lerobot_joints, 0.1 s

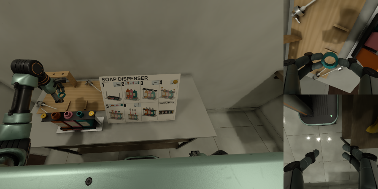R joints -58 31 134 17 -72 22, 129 -303 748, 0 0 -100, 100 0 0, 59, tips 0 -39 145, 12 38 146, -12 38 146. L joints 20 39 97 38 -110 23, 502 446 935, 9 4 -99, -94 -33 -10, 33, tips 0 25 129, 12 -25 130, -12 -26 131. Torso joints 726. Base. Camera 123 -3 1475, 56 -3 -83, -5 -100 0
{"right_j1.pos": -58.0, "right_j2.pos": 31.4, "right_j3.pos": 133.7, "right_j4.pos": 16.6, "right_j5.pos": -72.5, "right_j6.pos": 22.2, "right_grip.pos": 47, "right_thumb_x.pos": 0.0, "right_thumb_y.pos": -38.7, "right_thumb_z.pos": 145.4, "right_index_x.pos": 11.5, "right_index_y.pos": 37.9, "right_index_z.pos": 146.4, "right_middle_x.pos": -11.5, "right_middle_y.pos": 37.9, "right_middle_z.pos": 146.4, "left_j1.pos": 20.3, "left_j2.pos": 39.5, "left_j3.pos": 96.8, "left_j4.pos": 38.3, "left_j5.pos": -110.3, "left_j6.pos": 23.1, "left_grip.pos": 26, "left_thumb_x.pos": 0.0, "left_thumb_y.pos": 24.5, "left_thumb_z.pos": 129.1, "left_index_x.pos": 11.5, "left_index_y.pos": -24.8, "left_index_z.pos": 130.1, "left_middle_x.pos": -11.5, "left_middle_y.pos": -25.5, "left_middle_z.pos": 130.6, "t1.pos": 725.7, "forward.pos": 0.0, "left.pos": 0.0, "turn_left.pos": 0.0}

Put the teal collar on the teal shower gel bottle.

{"right_j1.pos": -58.0, "right_j2.pos": 31.4, "right_j3.pos": 133.7, "right_j4.pos": 16.6, "right_j5.pos": -72.5, "right_j6.pos": 22.2, "right_grip.pos": 48, "right_thumb_x.pos": 0.0, "right_thumb_y.pos": -39.0, "right_thumb_z.pos": 145.4, "right_index_x.pos": 11.5, "right_index_y.pos": 39.0, "right_index_z.pos": 146.6, "right_middle_x.pos": -11.5, "right_middle_y.pos": 39.0, "right_middle_z.pos": 146.6, "left_j1.pos": 16.8, "left_j2.pos": 48.8, "left_j3.pos": 105.0, "left_j4.pos": 52.3, "left_j5.pos": -113.0, "left_j6.pos": 13.2, "left_grip.pos": 14, "left_thumb_x.pos": 0.0, "left_thumb_y.pos": 19.6, "left_thumb_z.pos": 127.1, "left_index_x.pos": 11.5, "left_index_y.pos": -21.6, "left_index_z.pos": 129.2, "left_middle_x.pos": -11.5, "left_middle_y.pos": -20.8, "left_middle_z.pos": 129.4, "t1.pos": 725.7, "forward.pos": 0.0, "left.pos": 0.1, "turn_left.pos": 0.0}
